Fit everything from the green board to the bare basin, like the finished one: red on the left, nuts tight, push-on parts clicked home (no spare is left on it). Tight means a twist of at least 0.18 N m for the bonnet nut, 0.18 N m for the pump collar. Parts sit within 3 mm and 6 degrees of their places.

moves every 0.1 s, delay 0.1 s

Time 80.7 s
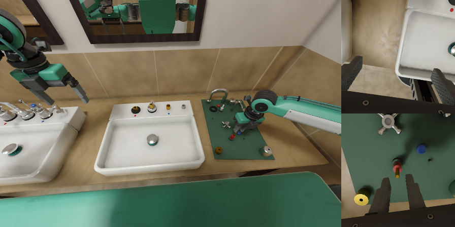C550 R589630332500600500600500509024e658560270 L410569325500600499600500507110e344544266

hold
hold
hold
R499499500
R498499500
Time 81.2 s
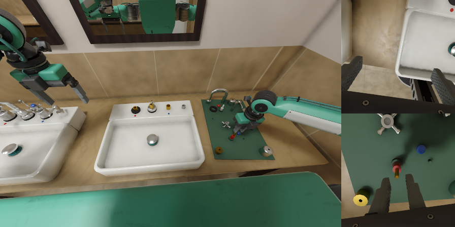C550 R589630332500600500600500509024e658560271 L410569325500600499600500507110e344544266

hold
hold
hold
R500507499
R500514499
R500521498
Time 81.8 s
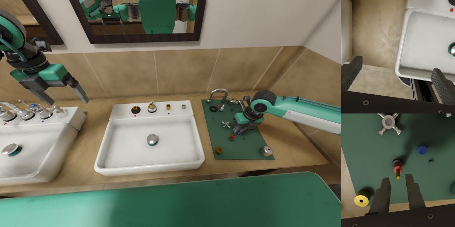C550 R589632333500600500600500509024e658561272 L410569325500600499600500507110e344544267

R500524498
R500521499
R500515499
R500507499
hold
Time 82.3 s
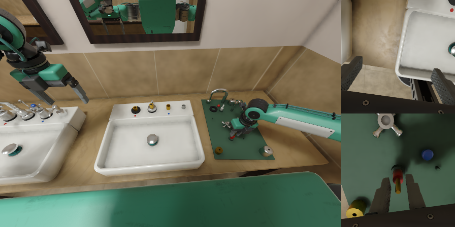C550 R589642332500600500600500509024e657563273 L410569325500600499600500507110e344544266

hold
R500499499500500500476
hold
hold
hold
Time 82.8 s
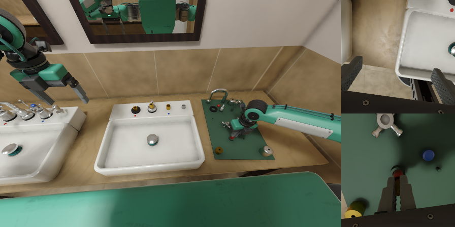C550 R589642332500600500600500509007e657563273 L410569325500600499600500507110e344544266

R499498499
R499491500
R500483500
R500481499
R500484499
R500490499
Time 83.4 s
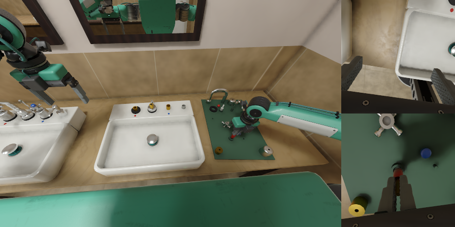C550 R588636332500600500600500509007e657561272 L410569325500600499600500507110e344544267

hold
R500499499
hold
R500497499
R498490499
R495481500
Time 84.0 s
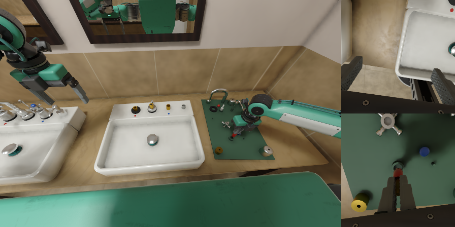C550 R588634332500600500600500509007e658561272 L410569325500600499600500507110e344544266

R483470503e497494514
R470464507500500501500e491497527
R458467511e484503541
R451476512e478504550
R447482513e471506555
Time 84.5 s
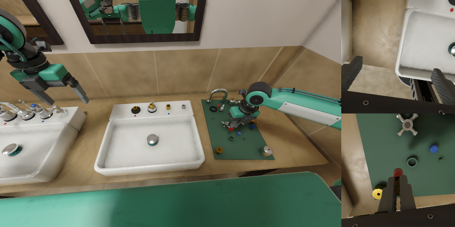C550 R575619336500600500600500509007e652561287 L410569325500600499600500507110e344544267

R445486513e467506555
R445490512e463504553
R445492512
R445492513
R445492513
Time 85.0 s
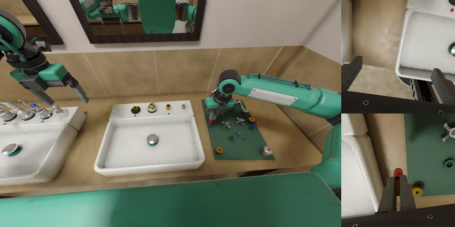C550 R546613342500600500600500509007e632563314 L410569325500600499600500507110e344544266

R446492513
R445491513
R445491513e450497533
R445491513e447494530
R446492512
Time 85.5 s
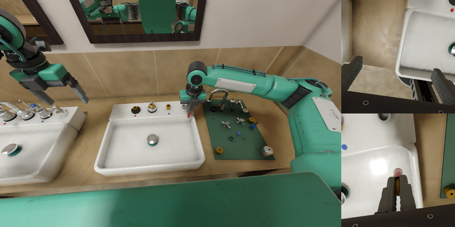C550 R518609349500600500600500509007e606562332 L410569325500600499600500507110e344544266

R446492512
R446492513
R446492513
R446491513
R447491513e444491509
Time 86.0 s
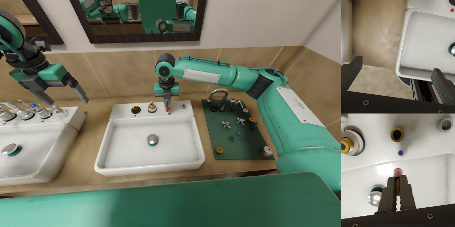C550 R489605356500600499600500509007e577560341 L410569325500600499600500507110e344544266

R448492513
R447493513
R446495514
R448500513
R454509512
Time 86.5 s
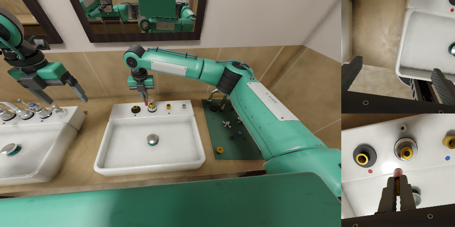C550 R460602363500600499600500509007e548556341 L410568325500600499600500507110e344543266

R462516510e454502491
R478518506e473505493
R492515503
R501509501
R502502500
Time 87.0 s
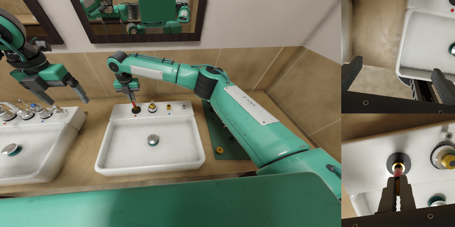C550 R446610367500600500600500509007e536559339 L411569325500600499600500507110e345544266

hold
hold
hold
hold
R503499499
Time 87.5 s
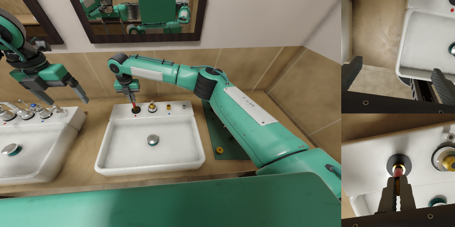C550 R446610367500600500600500509007e536559339 L411569325500600499600500507110e345544266

R504499499
hold
hold
hold
R500501497499500500500
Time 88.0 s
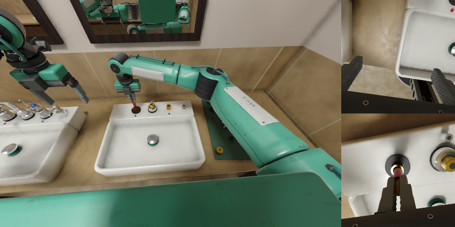C550 R446610367500600500600500509007e536560339 L411569325500600499600500507110e344544266

R499502496498500500500
R499501497498500500500
hold
hold
hold
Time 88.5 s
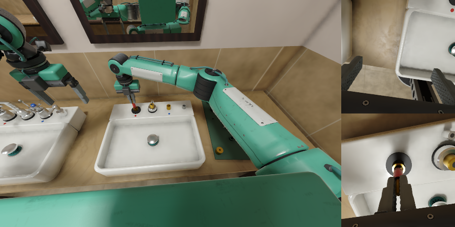C550 R446611366500600497600500509007e535560339 L411569325500600499600500507110e344544266

R502500499
R502502499
R502503499
R502504499
R501505499
R501505499
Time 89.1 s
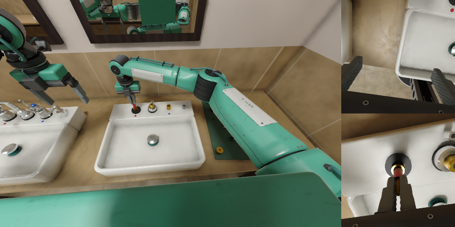C550 R446613366500600497600500509007e536561339 L411569325500600499600500507110e344544266

R501508499
R501499500
R501499499
hold
hold
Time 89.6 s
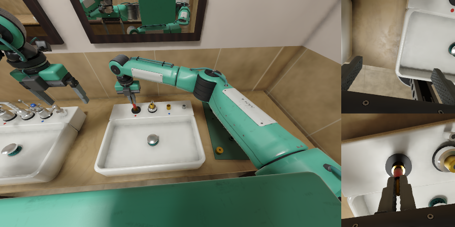C550 R446613366500600497600500509007e536561338 L411569325500600499600500507110e345544266

hold
hold
hold
R501500499
R501501498
hold
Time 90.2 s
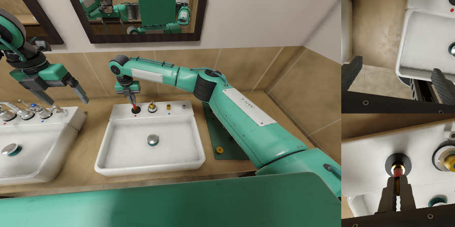C550 R446613366500600498600500509007e536561339 L411569325500600499600500507110e344544266

R502501498
hold
R502501500
hold
R501501500
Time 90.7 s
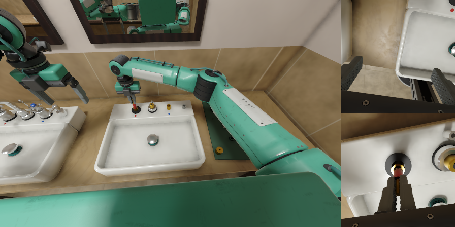C550 R446613366500600497600501509007e536562339 L411569325500600499600500507110e344544266

R500501500
R500501499
hold
R501500498
hold
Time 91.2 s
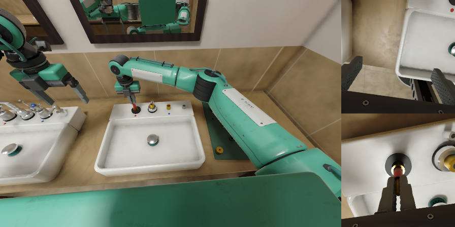C550 R446613366500600497600500509007e535561339 L411569325500600499600500507110e344544266

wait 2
R502502499
R502505499
R502507499
R501510499
R501499499
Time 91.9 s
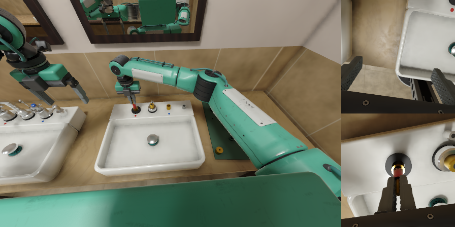C550 R446613367500600498600501509007e535562339 L411569325500600500600500507110e344544267

hold
hold
hold
hold
hold
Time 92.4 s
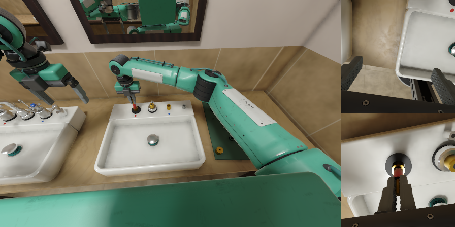C550 R446613366500600497600500509007e536562339 L411569325500600499600500507110e344544266

hold
R502500501
R501501501
R500501499
R499500497
R500499496
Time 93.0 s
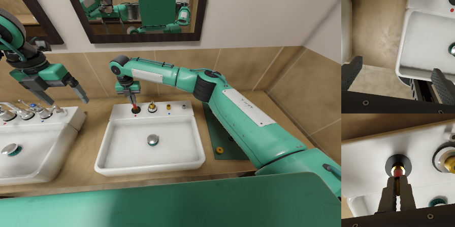C550 R446613366500600498600500509007e535562338 L411569325500600499600500507110e344544266

R501500495
R503500496
R503500497
R503500498
R502500498
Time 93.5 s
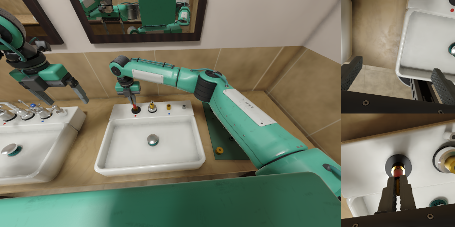C550 R446613366499600498600501509007e536562338 L411569325500600499600500507110e344544266

R501500498
R501500497
hold
hold
R501501497
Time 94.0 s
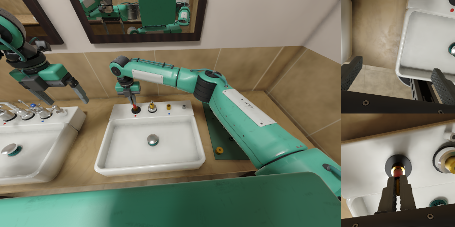C550 R446614366500600498600501509007e536562338 L411569325500600499600500507110e344544266

R501503497
R501505497
R502505497
R502505497
R502505497
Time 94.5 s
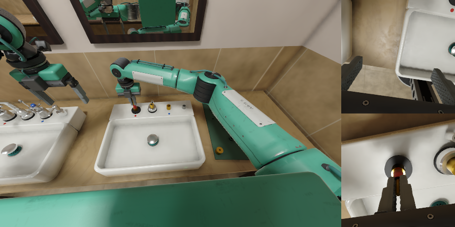C550 R446616366499600499600501509007e536564338 L411569325500600499600500507110e344544266

R501505497
R501506497
R501506497
R502506497
R502504497
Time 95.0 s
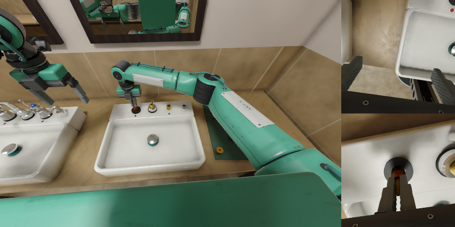C550 R446619366500600498600501509007e536565338 L411569325500600499600500507110e344544266

hold
hold
R501499499500500500500
hold
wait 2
R501499499500500500515
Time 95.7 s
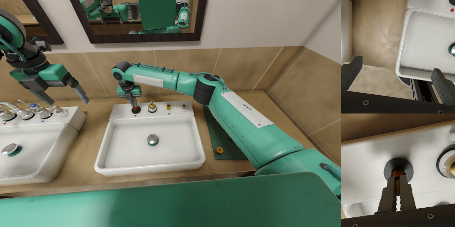C550 R446619366499600499600501509007e536566338 L411569325500600499600500507110e344544266

hold
hold
hold
hold
R502495498499500500500
R502488498
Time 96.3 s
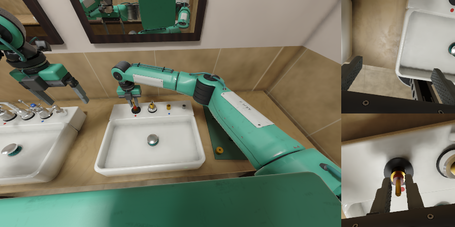C550 R446619366500600498600501509022e536565338 L411569325500600499600500507110e344544266

R504475497499500500500
R508461495
R521464489500499500500
R538480482500497500530e539493509
R549498477500496500500
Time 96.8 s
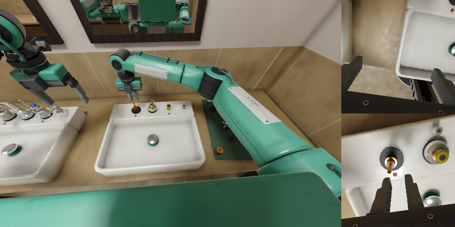C550 R454605362500600498599500511032e546560341 L411569325500600499600500507110e345544266

R553506476500496500500
R552510475500496500500
R552510475500496499500
R552510474499496499500e550507496
R552511474499496500500
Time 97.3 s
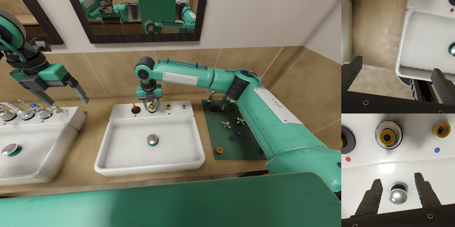C550 R481609350500600499598500518052e573564341 L410569325500600499600500507110e344544266

R552511475500496500500
R552511475500496499500
R552510475499496499500
R551510475499496500500
R551510475500496500500
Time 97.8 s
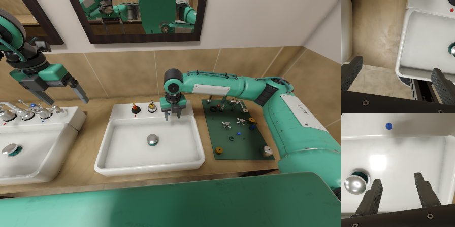C550 R507615338500600499597500525052e600568334 L410569325500600499600500507110e344544266

R551510475500496500500
R551510475500497500500e550501471
R552510475500497499500e549498468
R551510476500496499500
R551510476500496500500
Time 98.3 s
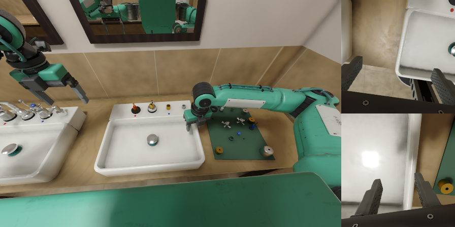C550 R533620326500600500595500531052e626569318 L410569325500600499600500507110e344544266

R552510476500496500500
R552509476500496500500
R550513478500496499500
R548520481500496499500
R536529485
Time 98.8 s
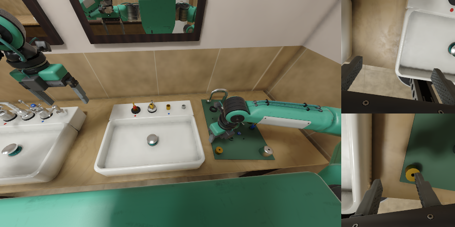C550 R559627316500600500593500538052e649567291 L410569325500600499600500507110e344544266

R521537488
R507534491
R501524496
R500513499
hold
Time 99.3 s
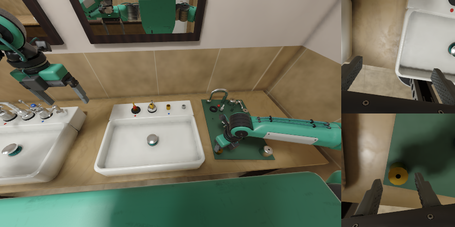C550 R564642312500600500592500538052e652570284 L410569325500600499600500507110e344544266

hold
hold
R500499499
Re500497502
hold
hold
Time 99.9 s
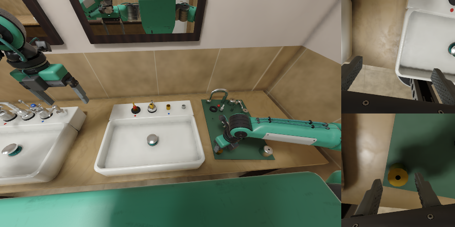C550 R564642312500600500592500538052e652569285 L410569325500600499600500507110e344544266

R500504499
R500510499
R500516499
R500518499
R500516500
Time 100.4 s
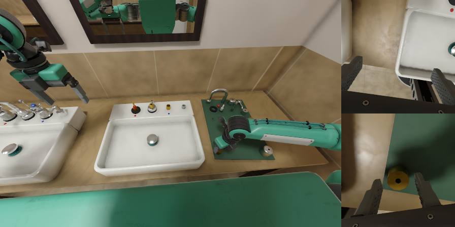C550 R564647312500600500592500538052e651572285 L410569325500600499600500507110e344544267

R501510499
R501504499
R500501499
hold
R500500499500499500460
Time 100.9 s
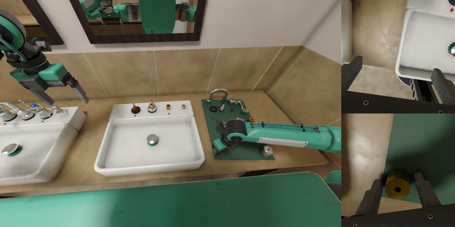C550 R564651312500600500592500538052e651573285 L410569325500600499600500507110e344544267

R501499499500499500460
R500499499500500500460
R500499499500500500490
R500498499500500500490
R500492500500500500490
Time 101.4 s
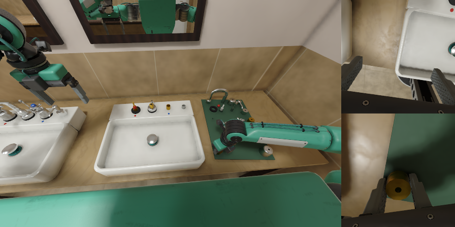C550 R564651312500600500592500539035e651573285 L410569325500600499600500507110e344544266

R500486500
R500484499
R500485499
R500491499
hold
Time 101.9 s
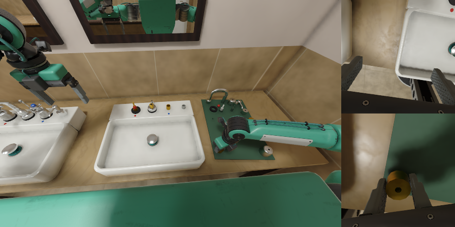C550 R564645312500600500592500539035e651571285 L410569325500600499600500507110e344544266

hold
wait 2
R499499499
R498499499
hold
hold
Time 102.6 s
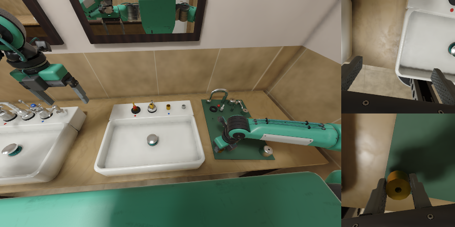C550 R564645312500600500592500539035e651571285 L410569325500600499600500507110e344544266

hold
R500490499
R500479500
R498464504
R494456508e499486509
R483457511500497500500e491490523
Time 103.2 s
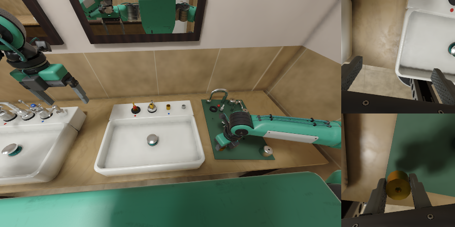C550 R563634314500600500592500539035e651567286 L410569325500600499600500507110e344544267

R470466511500493500500e479495539
R458478514500489500500
R451486518500487500500
R450490520500486501500
R450491521500486501500
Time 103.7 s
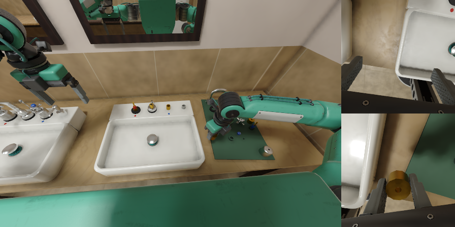C550 R545621321501600500584500554035e634568311 L410569325500600499600500507110e344544266

R450491522500487501500
R449491523500487500500e449498541
R449490523501487500500e450495536
R450490523501487500500e449495531
R450491523501487501500e451496526
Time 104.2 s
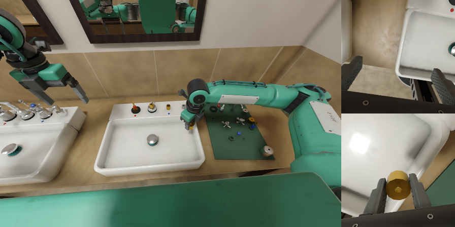C550 R518616333501600499569500573035e608567331 L410569325500600499600500507110e344544266

R451491523500487501500
R451491523500487501500
R451490523501487501500
R451490523501487501500
R451490522501487500500
